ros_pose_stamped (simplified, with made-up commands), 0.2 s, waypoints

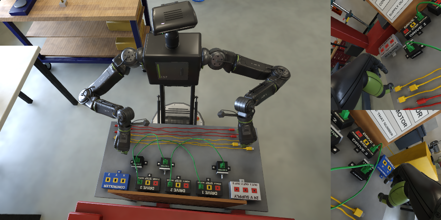R 460 -233 128, -3 -25 -97, 100 3 -4, 16, tips 16 25 124, 15 69 125, 6 43 74, -10 40 66, -22 39 59. L 404 360 163, -7 19 -98, -99 -10 5, 16, tips 15 -25 124, 15 -69 125, 6 -43 74, -10 -40 66, -21 -39 60. Base. Camera 756 77 1137, -46 -10 -88, -8 99 -8
right_pose: {position: {x: 0.4604, y: -0.2327, z: 0.1279}, orientation: {x: 0.689, y: 0.713, z: -0.104, w: 0.077}}
right_gripper: {position: 0.0160}
right_thumb: {thumb_x: 0.0156, thumb_y: 0.0251, thumb_z: 0.1241}
right_index: {index_x: 0.0148, index_y: 0.0689, index_z: 0.1254}
right_middle: {middle_x: 0.0061, middle_y: 0.0433, middle_z: 0.0742}
right_ring: {ring_x: -0.0098, ring_y: 0.0400, ring_z: 0.0661}
right_little: {little_x: -0.0216, little_y: 0.0395, little_z: 0.0592}
left_pose: {position: {x: 0.4042, y: 0.3597, z: 0.1626}, orientation: {x: -0.736, y: 0.670, z: 0.090, w: 0.048}}
left_gripper: {position: 0.0164}
left_thumb: {thumb_x: 0.0153, thumb_y: -0.0248, thumb_z: 0.1242}
left_index: {index_x: 0.0151, index_y: -0.0691, index_z: 0.1253}
left_middle: {middle_x: 0.0065, middle_y: -0.0434, middle_z: 0.0737}
left_ring: {ring_x: -0.0098, ring_y: -0.0399, ring_z: 0.0661}
left_little: {little_x: -0.0213, little_y: -0.0391, little_z: 0.0597}
base: {forward: 0.0000, left: 0.0000, turn_left: 0.000}

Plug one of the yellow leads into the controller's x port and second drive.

right_pose: {position: {x: 0.4384, y: -0.2357, z: 0.1201}, orientation: {x: 0.682, y: 0.704, z: -0.157, w: 0.124}}
right_gripper: {position: 0.0156}
right_thumb: {thumb_x: 0.0157, thumb_y: 0.0252, thumb_z: 0.1240}
right_index: {index_x: 0.0146, index_y: 0.0685, index_z: 0.1254}
right_middle: {middle_x: 0.0057, middle_y: 0.0439, middle_z: 0.0738}
right_ring: {ring_x: -0.0098, ring_y: 0.0401, ring_z: 0.0660}
right_little: {little_x: -0.0216, little_y: 0.0395, little_z: 0.0590}
left_pose: {position: {x: 0.3983, y: 0.3909, z: 0.1490}, orientation: {x: -0.718, y: 0.674, z: 0.142, w: 0.100}}
left_gripper: {position: 0.0166}
left_thumb: {thumb_x: 0.0156, thumb_y: -0.0241, thumb_z: 0.1241}
left_index: {index_x: 0.0150, index_y: -0.0689, index_z: 0.1253}
left_middle: {middle_x: 0.0064, middle_y: -0.0435, middle_z: 0.0738}
left_ring: {ring_x: -0.0099, ring_y: -0.0399, ring_z: 0.0659}
left_little: {little_x: -0.0206, little_y: -0.0392, little_z: 0.0592}
base: {forward: -0.0001, left: 0.0000, turn_left: 0.000}
